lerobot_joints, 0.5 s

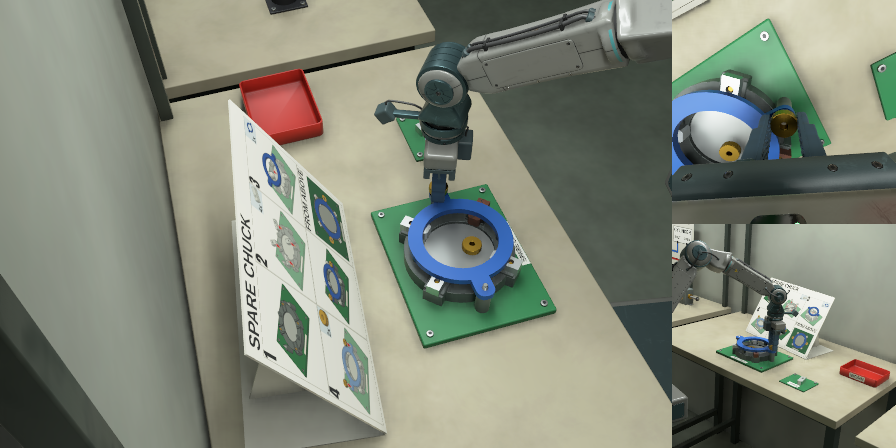R joints -25 40 -43 91 30 61 167, 609 -35 78, 0 0 -100, -23 -97 0, 29. Torso joints 482. Base. Camera 781 741 938, 0 -64 -77, -100 8 -6
{"j1.pos": -25.0, "j2.pos": 40.3, "j3.pos": -42.9, "j4.pos": 91.2, "j5.pos": 30.5, "j6.pos": 60.7, "j7.pos": 166.7, "grip.pos": 26, "t1.pos": 481.7, "forward.pos": 0.0, "left.pos": 0.0, "turn_left.pos": 0.0}

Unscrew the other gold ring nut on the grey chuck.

{"j1.pos": -20.2, "j2.pos": 37.8, "j3.pos": -35.0, "j4.pos": 91.1, "j5.pos": 24.3, "j6.pos": 58.9, "j7.pos": 136.9, "grip.pos": 0, "t1.pos": 481.7, "forward.pos": 0.2, "left.pos": 0.0, "turn_left.pos": 0.0}
